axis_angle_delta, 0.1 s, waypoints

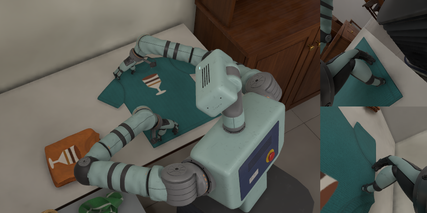R 707 -140 14, 20 -7 -98, 38 92 1, 55, tips 13 5 105, 18 73 106, 4 73 105. L 356 -15 14, 0 0 -100, 34 94 0, 55, tips 13 -6 105, 18 -73 105, 4 -73 105. Base. Camera -154 646 1331, 38 -46 -80, -76 -65 1

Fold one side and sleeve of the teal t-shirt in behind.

right position: 0.0 0.0 0.0; gripper: 5.5; thumb: 0.0 0.0 0.0; index: 0.0 0.0 0.0; middle: 0.0 0.0 0.0
left position: 0.0 0.0 -0.1; rotation: 0.03 -0.14 0.99 0.8; gripper: 5.4; thumb: -0.1 0.0 0.0; index: 0.0 0.0 0.0; middle: 0.0 0.0 0.0
base: 0.0 0.0 0.1
